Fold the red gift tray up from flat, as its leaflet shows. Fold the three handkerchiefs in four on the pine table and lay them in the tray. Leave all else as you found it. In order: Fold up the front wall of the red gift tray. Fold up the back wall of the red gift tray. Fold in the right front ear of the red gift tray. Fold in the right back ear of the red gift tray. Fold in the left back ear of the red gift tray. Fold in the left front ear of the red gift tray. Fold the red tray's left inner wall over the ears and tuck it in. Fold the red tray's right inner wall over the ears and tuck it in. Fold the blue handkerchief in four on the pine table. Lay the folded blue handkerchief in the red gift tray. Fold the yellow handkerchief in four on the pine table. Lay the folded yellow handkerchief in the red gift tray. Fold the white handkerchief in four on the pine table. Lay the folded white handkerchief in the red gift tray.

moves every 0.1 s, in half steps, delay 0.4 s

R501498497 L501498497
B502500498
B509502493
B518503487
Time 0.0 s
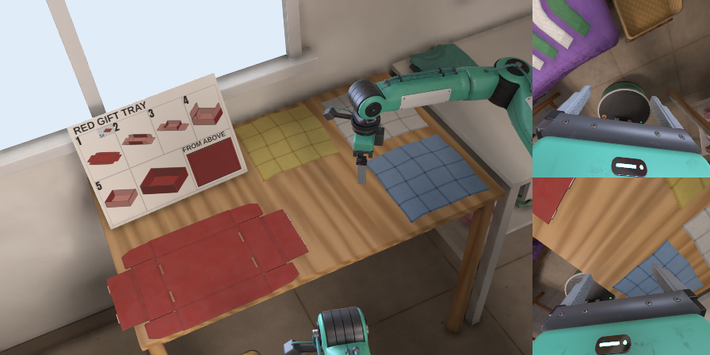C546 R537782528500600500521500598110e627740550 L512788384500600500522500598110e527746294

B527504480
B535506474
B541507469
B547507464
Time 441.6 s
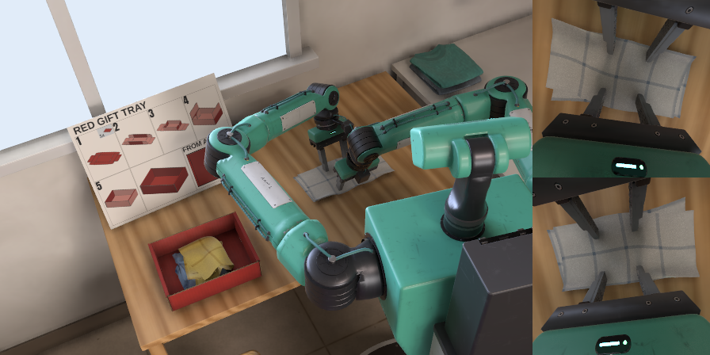C546 R529815545486595529590500543056e627755551 L521815561514595471410500457056e455744508

hold
R502504499500500500500
hold
R502504499500500500494 L501504497500500500494
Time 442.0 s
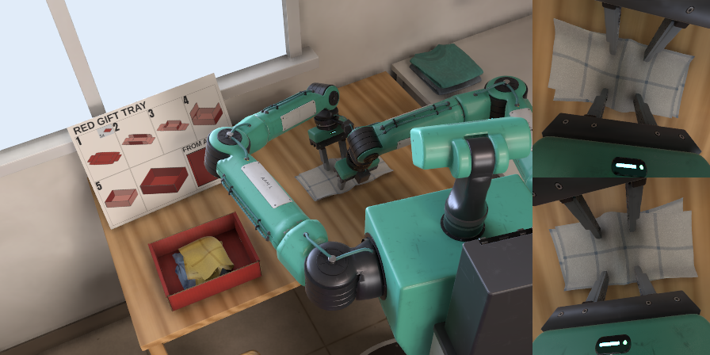C546 R529815545486594530590500543048e627755551 L522815561514595471410500457048e455744508

hold
L502504499
hold
R502504499500500500494 L501502497500500500494
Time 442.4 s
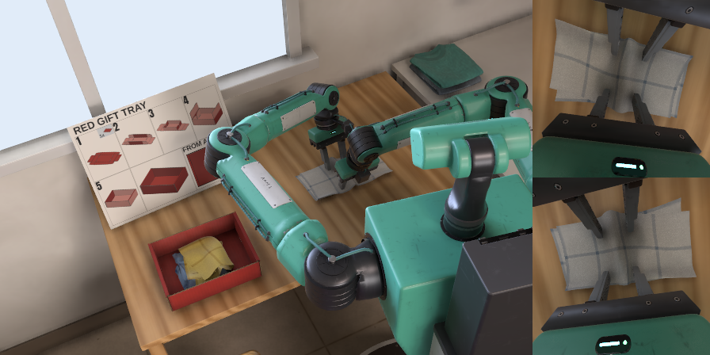C546 R530815545486595529590500543037e627755551 L522815561514595471410500457037e455744508

L501504497
L502504499
hold
R502506499500500500493 L501504497498500501493
hold
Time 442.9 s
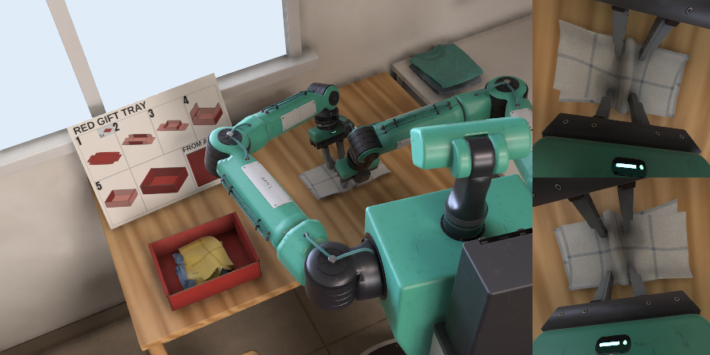C546 R530815545486594530590500543031e627755551 L522815561514595471410500456031e455744509

R504504499 L504504499500500500500
hold
R502506499498500501495 L501504497500500500495
hold
L504504499
R502504499
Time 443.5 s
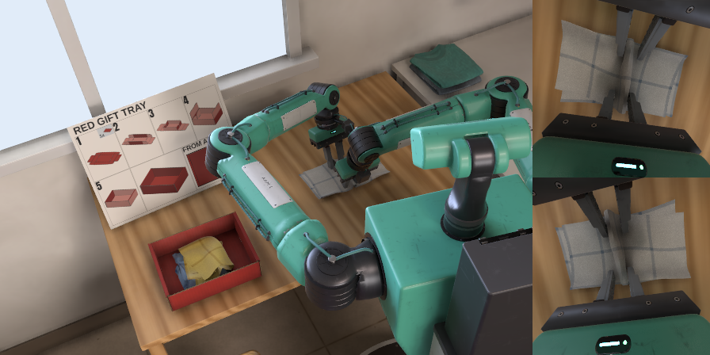C546 R530815545486594530590500543024e627755551 L522815561514595471410500456024e455744509

R504504499500500500493 L501504497500500500493
L501504497
L502504499
R501506497499500498500
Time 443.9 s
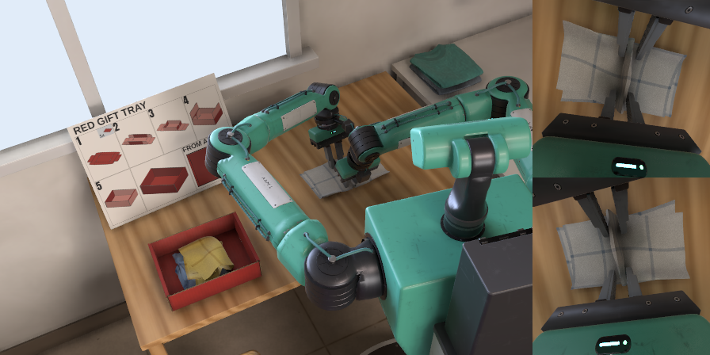C546 R530815545485595529590501543019e628755551 L522815561514595471410500456019e455744509

R502506499499500498493 L502504499500500500494
R504504499499500498493 L502504499500500500494
hold
hold
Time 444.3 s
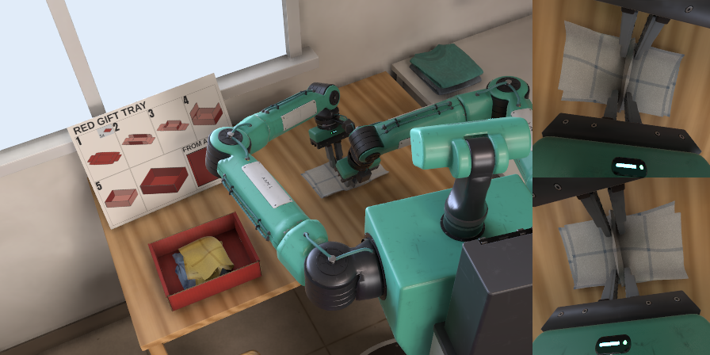C546 R530815545485594529590501543013e628755551 L522815562514595471410500456013e455744509

R502506499
hold
L504504499500500500495
hold
R503504497
hold
